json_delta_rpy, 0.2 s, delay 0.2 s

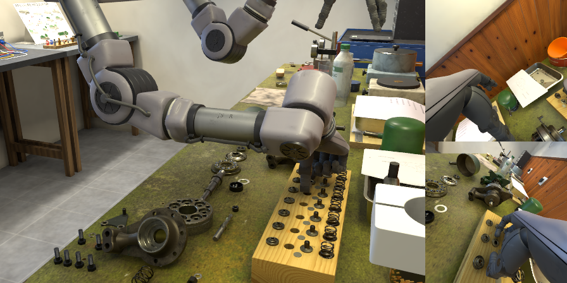R 532 -150 43, 0 0 -100, 17 99 0, 19, tips 15 23 108, 23 69 109, 5 44 74, -11 41 66, -27 38 60. L 550 72 321, 0 0 -100, -100 0 0, 96, tips 15 12 123, 26 -105 124, 5 -106 125, -16 -106 122, -40 -102 103. Base. Camera 620 -889 405, -34 87 -35, 93 37 0

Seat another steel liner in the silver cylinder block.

{"right": {"grip": 0.13, "index": {"index_x": -0.3, "index_y": -2.3, "index_z": 0.3}}}
